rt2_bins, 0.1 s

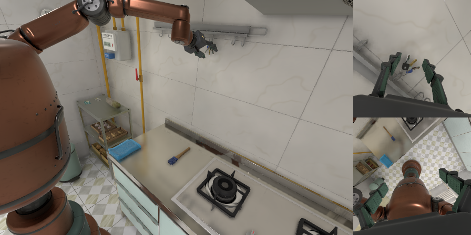R 413 -129 888, 0 0 -100, 0 -100 0, 138. L 913 158 646, 86 38 -34, -51 66 -54, 65. Camera 338 -653 768, 39 78 -49, 91 -42 5

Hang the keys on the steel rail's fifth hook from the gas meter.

0 128 128 128 128 128 128 0 122 125 129 126 131 128 122
